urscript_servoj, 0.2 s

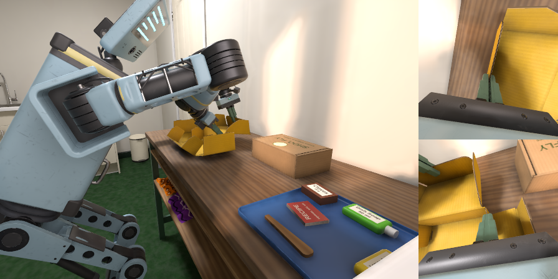R joints 143 27 -110 126 53 -76 106, 523 -72 87, 68 7 -73, 5 -100 -5, 0. L joints 125 16 -80 64 84 -80 -43, 684 62 110, 26 -21 -94, -96 -1 -27, 2. Torso joints 307. Base. Camera 111 -840 297, 41 87 -26, 90 -43 -3
servoj([2.4883, 0.4786, -1.9177, 2.1986, 0.9257, -1.3228, 1.8493]) # right
rq_move(255) # right
servoj([2.1854, 0.2733, -1.4043, 1.1222, 1.4651, -1.4017, -0.7422]) # left
rq_move(250) # left
set_torso([0.307])
set_base([0.000, 0.000, 0.0000])

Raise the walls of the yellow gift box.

servoj([2.4725, 0.4746, -1.9305, 2.1810, 0.9270, -1.3106, 1.8408]) # right
servoj([2.2556, 0.2127, -1.3740, 0.9841, 1.5226, -1.4936, -0.8012]) # left
rq_move(255) # left
set_base([0.000, 0.000, 0.0003])
